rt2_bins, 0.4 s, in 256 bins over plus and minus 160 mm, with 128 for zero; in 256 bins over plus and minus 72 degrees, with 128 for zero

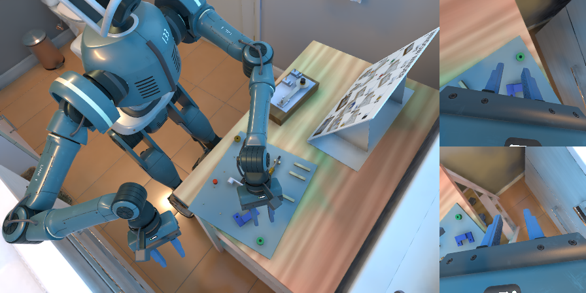R 434 -380 160, 41 -19 -89, -49 -87 -4, 41. L 566 -158 89, 32 -31 -90, -68 -73 1, 34. Base. Camera 676 -365 894, -37 36 -86, 82 57 -12

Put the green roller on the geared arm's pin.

0 128 128 128 128 128 128 161 136 99 105 127 127 122 176 128 128 128
